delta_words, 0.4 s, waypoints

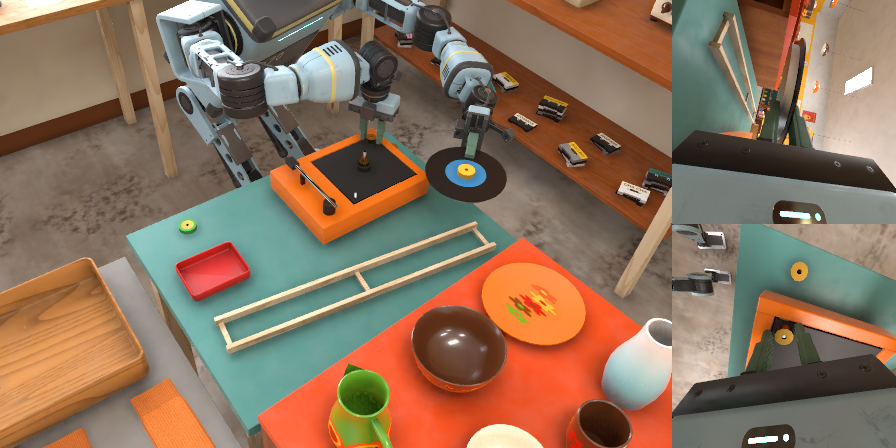R 111 955 1221, 1 100 0, 91 0 -41, 31. L 320 898 1079, -27 1 -96, 1 -100 -1, 13. Camera 1030, 2 72 69, 100 -3 0

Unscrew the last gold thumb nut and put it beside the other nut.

R left 1 tipaway 1 cw 52 L left 1 up 1 tipnear 1 close 13
